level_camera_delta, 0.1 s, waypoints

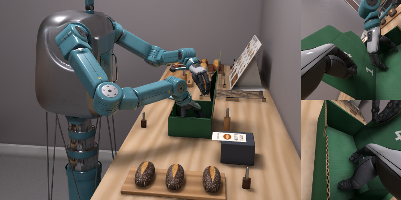R 167 576 1569, 1 100 0, 76 -1 65, 70, tips 15 5 125, 21 89 125, 4 89 125. L 230 455 1676, 27 89 -38, -27 45 85, 0, tips 15 -42 124, 22 -52 125, 4 -50 124. Base. Camera 593, 0 28 96, 100 0 0

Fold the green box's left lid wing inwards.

R499518499501499501498t499508500i501501500m499513501 L513501492501494500501t501496499i500503499m500499500 B500500500
